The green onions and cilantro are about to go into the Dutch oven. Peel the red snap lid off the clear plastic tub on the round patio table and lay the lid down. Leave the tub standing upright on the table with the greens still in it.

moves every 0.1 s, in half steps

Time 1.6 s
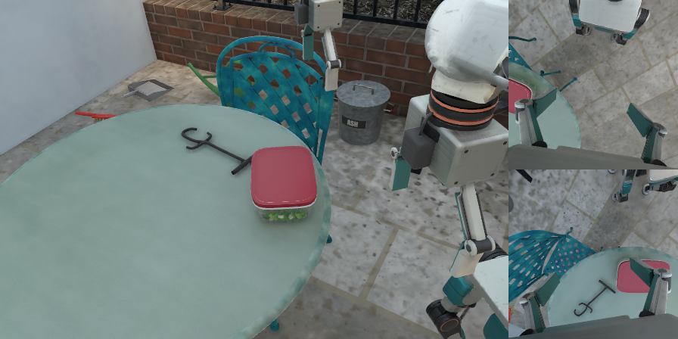C541 R528612460500600500522500402144e594556513 L550609342500600500522500402144e581537264

R499500496493498502500
R494504490482496506500
R490508481468492513500
R486508474456488520500
R481506467446486526500
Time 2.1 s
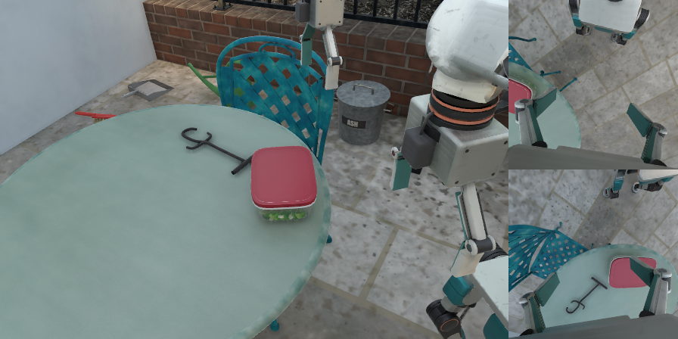C541 R527613458494599485526487404144e598564516 L551609342500600500522500402144e581537263

R478504462441484531500
R477502459442484535500
R477500457443484540500
R476498455444484542500
R475498453446482544500
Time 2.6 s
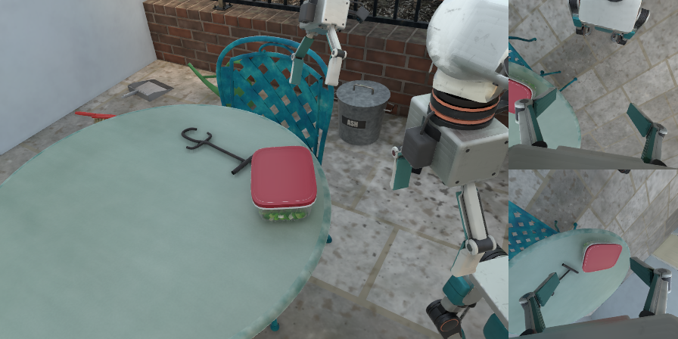C541 R523613449476580445544458421144e611587519 L551609342500600500522500402144e581537263

R472498448449482547500e543600484
R468500445455480551500e532596477
R464502438462478555500
R459508432471476559500
R454518425486470556500
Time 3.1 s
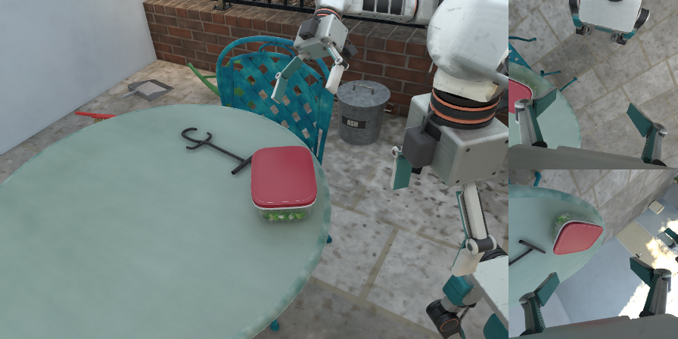C541 R516614437464546419572459444144e617606515 L551609342500600500522500402144e581537264

R453530423504464552500
R457538430520460544500
R465544442533462533500e411472486
R472546456540464522500e407480477
R477546466546464515500e404500462
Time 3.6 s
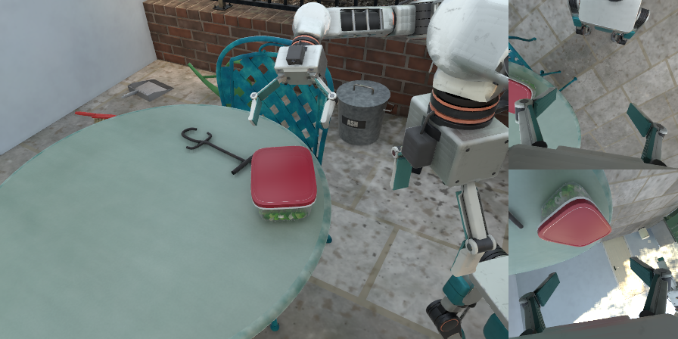C541 R507621422474547415593489465144e600606510 L551609342500600500522500402144e581537264

R480548471547462509500e401510451
R486546474550462504500e400500447
R489544479549462500500
R494536484544466498500
R498530491536472496500
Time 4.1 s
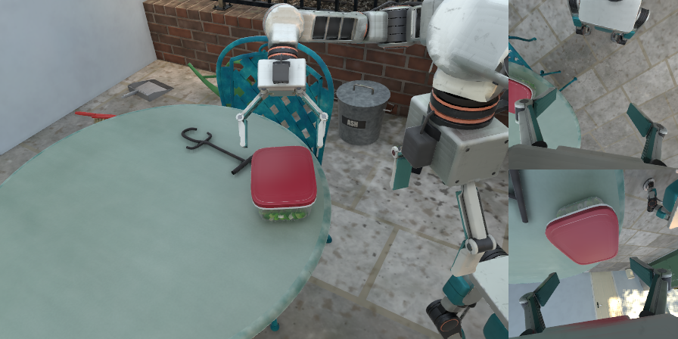C541 R504631417494572431600500491144e580606500 L551609342500600500522500402144e581537264

R499520496523482497500
hold
hold
hold
hold
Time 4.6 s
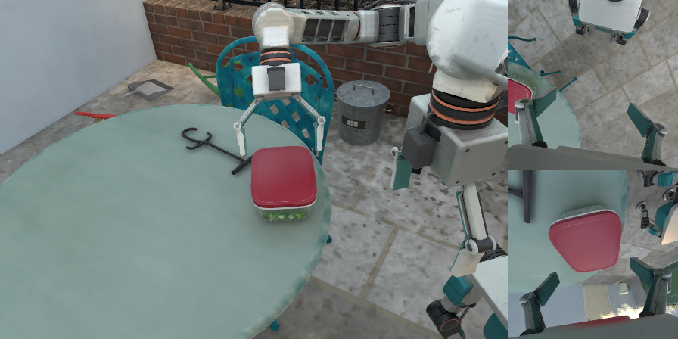C541 R504633416500579439600500499144e575603497 L551609342500600500522500402144e581537264

R502518492
R501538486
R502554482
R500556482498500501500
R500550484
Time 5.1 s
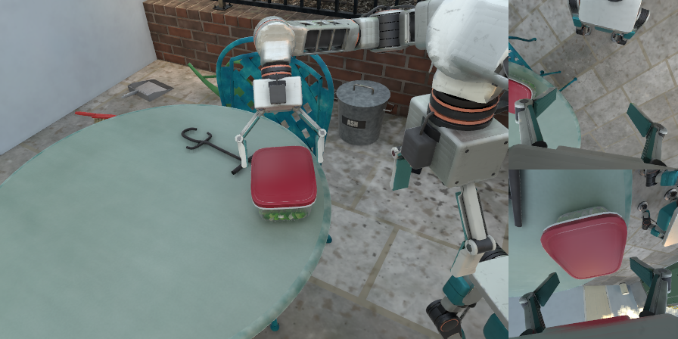C541 R504641413500579439600499500144e575607496 L550609342500600500522500402144e581537264

R499538485
R500524490
hold
hold
hold
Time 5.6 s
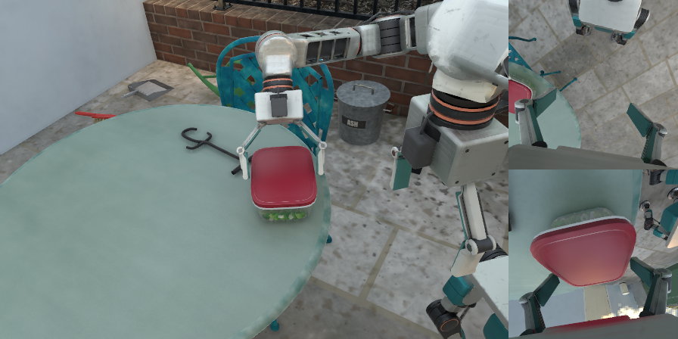C541 R504646411500578438600500499144e576610495 L551609342500600500522500402144e581537264

R500500502500502500460
R500500502500502500460
R500500500500500500460
R500500500500500500463
hold
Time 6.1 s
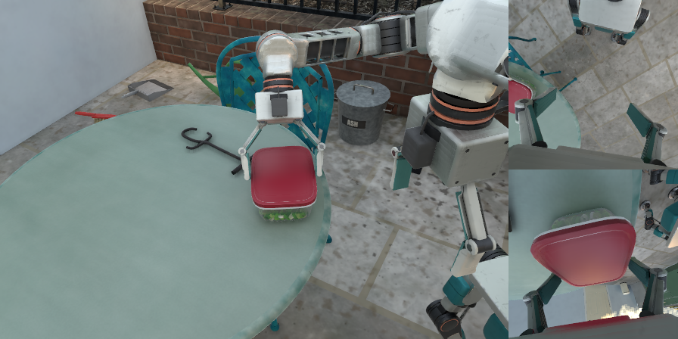C541 R504646412499578438600500499138e576610495 L551609342500600500522500402144e581537264

R500500500
hold
hold
hold
hold
R500482500
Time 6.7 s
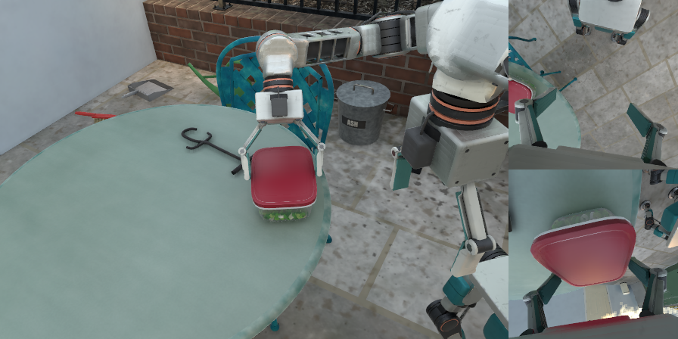C541 R504646412499578438600500499138e576610495 L551609342500600500522500402144e581537264

R500464500
R500448500
R500444500
R500460500
hold
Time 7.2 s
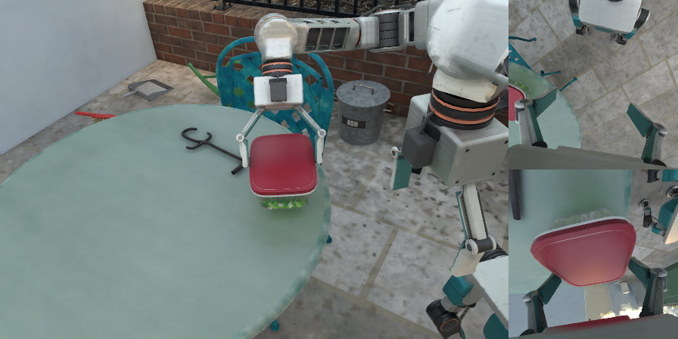C541 R504637412499578438600500499138e574606495 L551609342500600500522500402144e581537264

hold
hold
R501496496500496500500 L499502506510494500500
R502494490500494500500 L499506512520490501500
R496494481500490500500 L497512520535482500500
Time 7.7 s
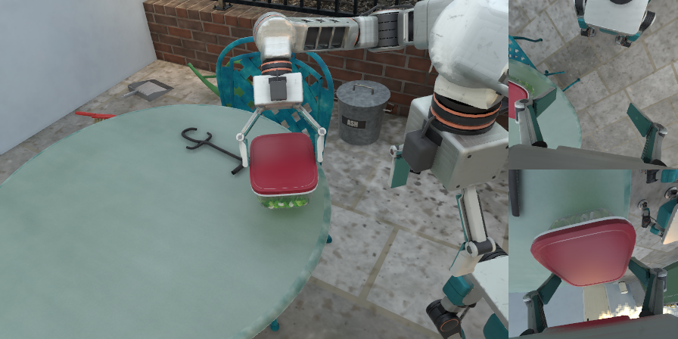C541 R504636411500578438600500501138e574606495 L550610343500600507525507404144e581539261

R490494473502490500500 L498516526545478501500
R481494469502490500500 L498518533554472499500
R476496465500492500500 L500520535558470498500
R471496460500490500500 L502520535561468494500
R471494458500488500500 L503520538560468492500
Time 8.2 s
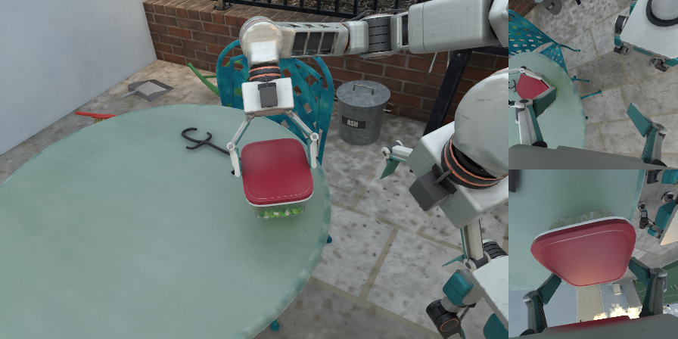C541 R500635404506578438600500509138e567606488 L550614350495590544545542421144e583558245

R484490457500484500500 L503518538561466488500
R503486464500480502500 L503518540559466486500
R527484482500480502500 L501520539560468482500
R547484501500484500500 L499520539559468477500
R558486514500488500500 L497522538556468474500
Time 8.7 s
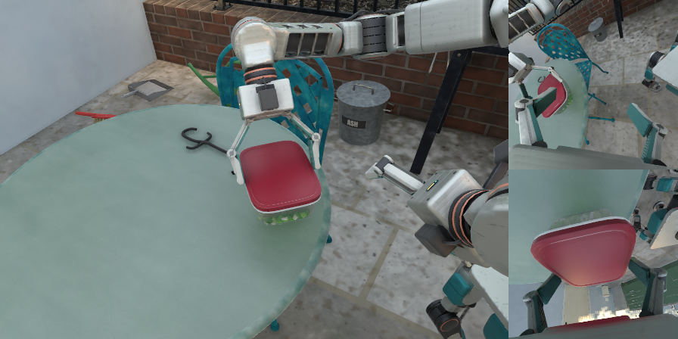C541 R503632399513579440598500521138e562604483 L550618359490564576567561458144e591585233

R561488521500490500500 L494522540553468470500
R560488523500490500500 L490524541550468465500
R560488525500490498500 L486524540546468462500
R560488525500492498500 L482524539541466457500
R558488524500492498500 L478526540536466453500
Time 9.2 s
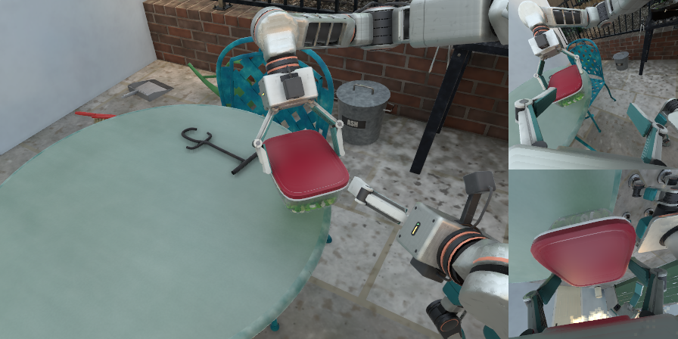C541 R516630404516579441596501528138e568602492 L548623367484539591588547496144e598608234

R554490523500492500500 L476526539531466450500
R549490520498492500500 L472528538525464448500
R543490517498492500500 L473526537518462451500
R538490513500492498500 L475526535513462454500
R533492510500494498500 L479524528509466461500
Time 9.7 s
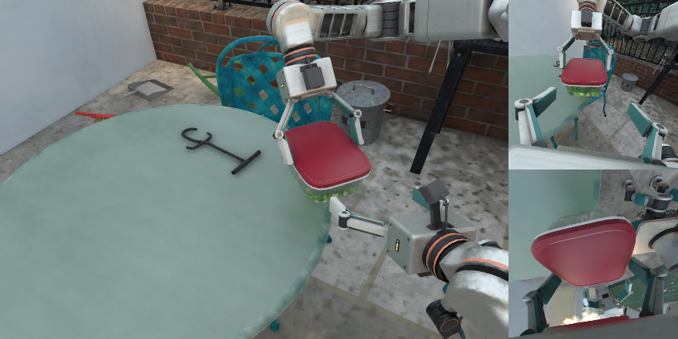C541 R526628408520579442594501533138e574600498 L542629375472532590596511525144e600621242

R525494506500494498500 L485518521506472468500
R517496504 L491510512503482480500
hold
R502498500500498500500
hold
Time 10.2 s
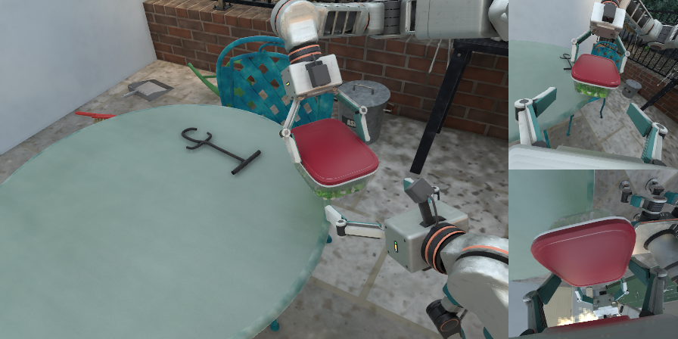C541 R529627408522579442594500535138e576599500 L540630377467534588594500535144e601626247

hold
hold
L493512521
L486524542
L475536570
L469536585500498502500
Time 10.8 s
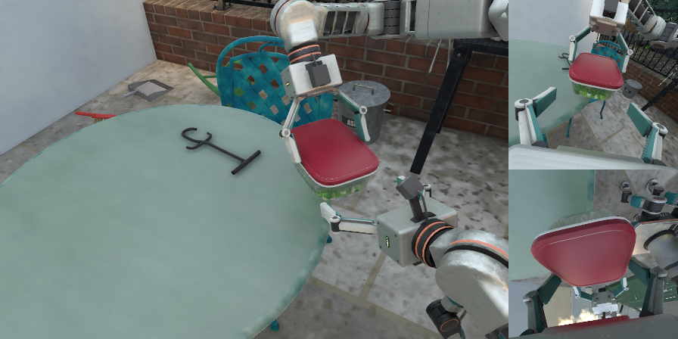C541 R529627408522579442594500535138e576599499 L538634383467534588594499535144e599628253

L468528589
L470516581
L476508566
L482504549
L489504528
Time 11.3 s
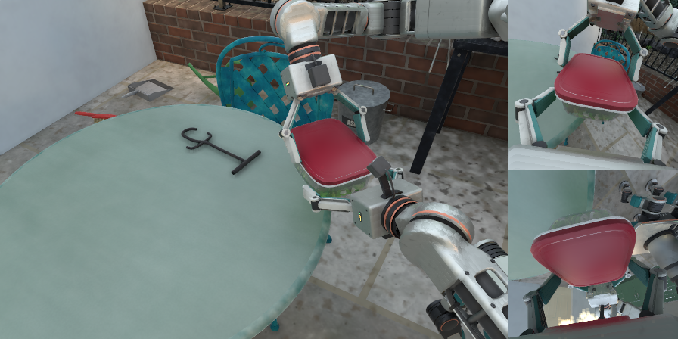C541 R529627408522579442594500535138e576599499 L532638399466534588593500536144e594630269

L495502513
hold
hold
hold
L500498500500500500460
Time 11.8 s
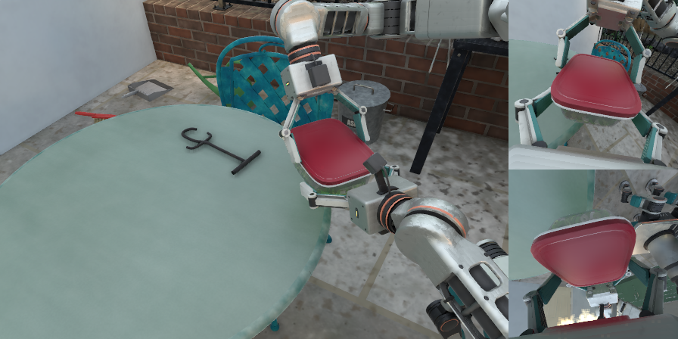C541 R529627408522579442594500535138e576599499 L532638401466534588593500536144e593630270

L500498500500500500460
L500498500500500500460
L500500500500500500469
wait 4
R500498500498500500500
R500494500494500499500
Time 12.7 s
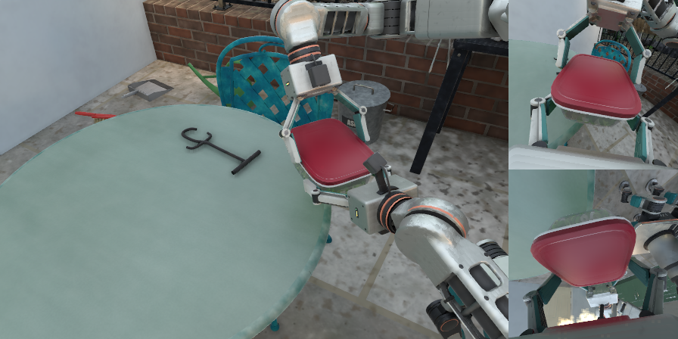C541 R529627408522579442594500535138e576599499 L531638401466534588593500536121e593630270

R500492500492500498500
R502490500491500496500
R500488500489500495500
R500486500489500495500
R500482500489500495500
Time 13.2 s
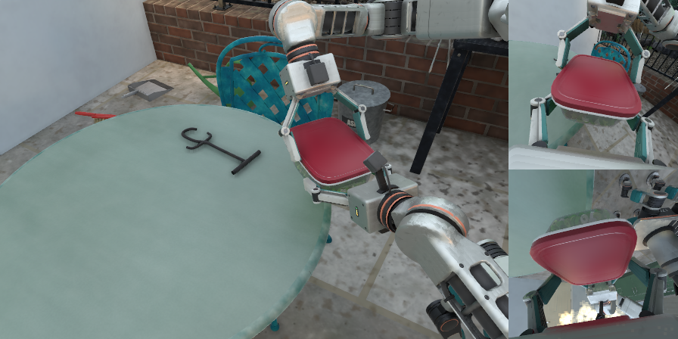C541 R529626408523574437594500535138e577600500 L532638401466534588593500536121e593630270

R500480502491500496500 L500502500500500500500
R500476502493500496500e500504498
R500470502494500499500
R500466500
R502466500
